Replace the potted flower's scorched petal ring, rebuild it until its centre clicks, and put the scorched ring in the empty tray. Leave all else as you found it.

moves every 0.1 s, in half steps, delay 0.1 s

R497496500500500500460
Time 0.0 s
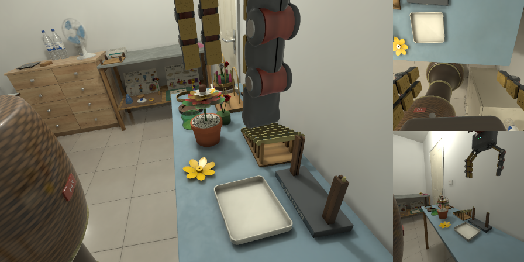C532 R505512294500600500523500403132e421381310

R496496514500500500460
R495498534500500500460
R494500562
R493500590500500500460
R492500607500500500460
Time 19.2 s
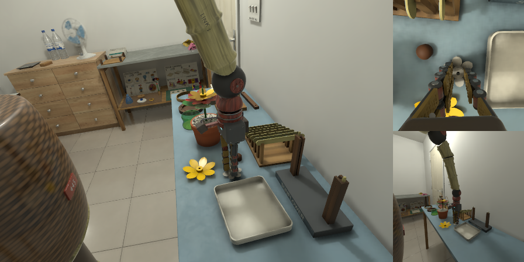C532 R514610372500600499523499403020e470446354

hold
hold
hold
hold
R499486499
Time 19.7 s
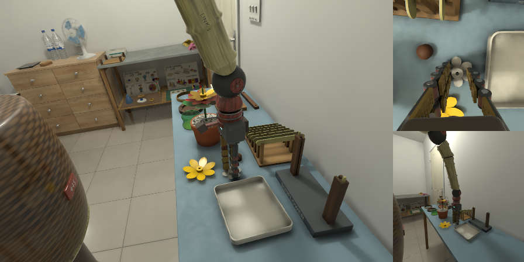C532 R514609372500600499523499403031e470446354

R499468499
R499440501
R496414504
R495394510
R492388518
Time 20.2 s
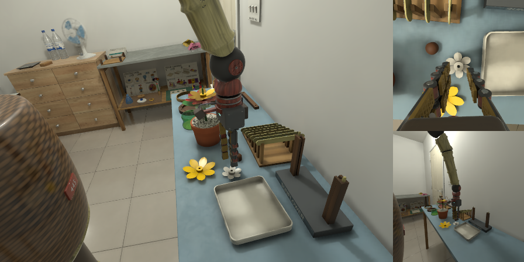C532 R514596373501600500523499403031e466438353

R489390526
R487392536
R482398546
R479402557
R475410565
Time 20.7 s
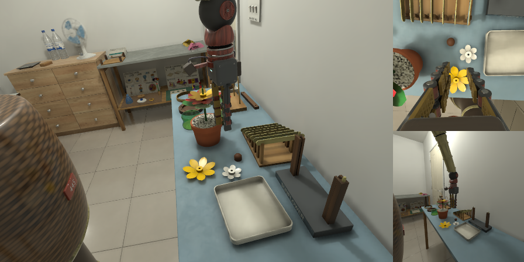C532 R510567384501600500523499403031e452415355

R472418574
R469430582
R469440590
R464458594
R464474600
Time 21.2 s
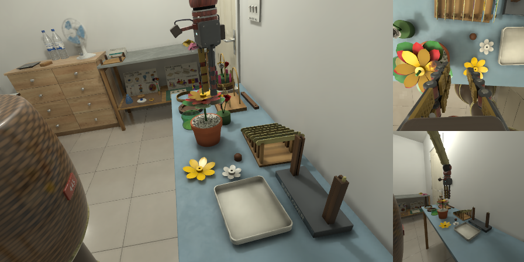C532 R503552403501600499523499403031e443407361

R464498589
R474520569
R484540542
R493552517
R497550500
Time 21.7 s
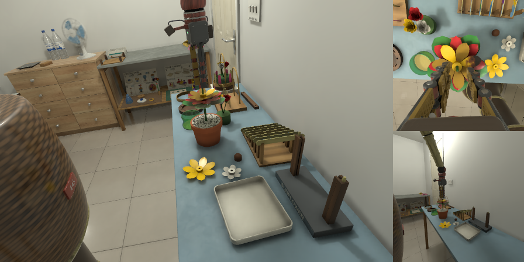C532 R496558422500600499523499403031e441414373

R499536496
R497520497
hold
hold
hold
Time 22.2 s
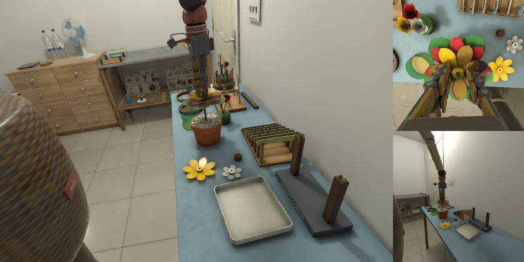C532 R496563422500600499523499403031e443417374

hold
hold
hold
R499498496
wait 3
R497498497500500500490
R497498497500500500490
R497498497500500500490
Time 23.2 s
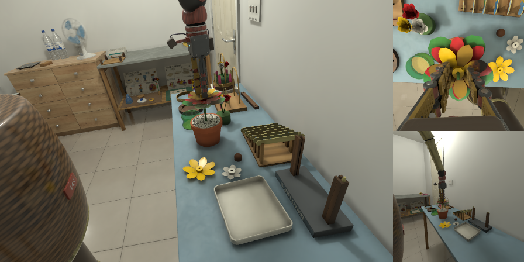C532 R496563422500600500523500403031e443417374

hold
R497498497500500500486
hold
hold
hold
